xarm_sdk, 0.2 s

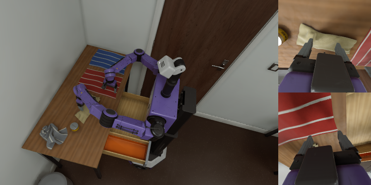R 467 -122 200, -1 0 -100, -99 11 1, 85. L 619 68 180, 0 -1 -100, -15 -99 1, 77. Base. Camera 215 655 1365, 1 -58 -82, -97 -21 14
right.set_servo_cartesian([467.3, -121.7, 199.9, 179.7, 0.1, -96.3])
right.set_gripper_position(765)
left.set_servo_cartesian([619.1, 67.7, 180.2, 179.5, -0.1, -8.7])
left.set_gripper_position(694)
base.move(0.0, 0.0, 0.0)

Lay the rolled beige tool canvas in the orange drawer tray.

right.set_servo_cartesian([480.3, -115.6, 199.8, 179.9, 0.2, -96.3])
left.set_servo_cartesian([618.3, 77.5, 185.0, 179.5, -0.1, -17.7])
base.move(-0.2, 0.0, 0.0)
